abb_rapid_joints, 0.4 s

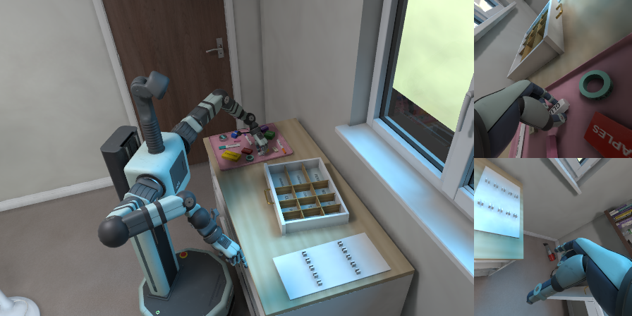R joints 160 64 38 129 71 7 -20, 440 -331 992, 1 0 -100, 97 -25 1, 61, tips 13 -11 103, 12 90 104, 5 37 62, -8 34 55. L joints 127 67 -36 69 -47 -36 -79, 339 578 759, 0 0 -100, -82 58 0, 10, tips 13 -23 104, 13 -55 105, 5 -37 61, -8 -34 55. Torso joints 670. Base. Camera 742 -1071 2025, -25 76 -60, 96 25 -9
T_ROB_R: MoveAbsJ [159.6,63.6,37.8,128.6,71.5,6.7,-19.8], vmax, fine, tool0;
T_ROB_R: g_MoveTo 61.1;
T_ROB_R: Set_thumb [12.6,-10.6,103.2];
T_ROB_R: Set_index [12.5,89.5,103.6];
T_ROB_R: Set_middle [5.3,36.7,62.0];
T_ROB_R: Set_ring [-8.3,33.6,55.4];
T_ROB_L: MoveAbsJ [127.4,66.9,-36.5,69.5,-47.4,-35.7,-78.9], vmax, fine, tool0;
T_ROB_L: g_MoveTo 10.2;
T_ROB_L: Set_thumb [12.8,-22.9,104.3];
T_ROB_L: Set_index [13.1,-54.9,105.3];
T_ROB_L: Set_middle [5.2,-36.6,61.1];
T_ROB_L: Set_ring [-8.3,-33.8,54.5];
Set_torso [670.3];
Set_base [0.0,0.0,0.0];

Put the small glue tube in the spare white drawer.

T_ROB_R: g_MoveTo 61.0;
T_ROB_R: Set_thumb [12.7,-10.2,103.3];
T_ROB_R: Set_middle [5.3,36.7,61.9];
T_ROB_R: Set_ring [-8.3,34.1,55.0];
T_ROB_L: MoveAbsJ [127.9,66.7,-37.0,69.7,-47.6,-35.7,-78.7], vmax, fine, tool0;
T_ROB_L: g_MoveTo 0.0;
T_ROB_L: Set_thumb [13.6,-30.3,102.4];
T_ROB_L: Set_index [13.8,-47.4,103.5];
T_ROB_L: Set_middle [5.2,-36.6,57.2];
T_ROB_L: Set_ring [-8.3,-33.8,51.1];
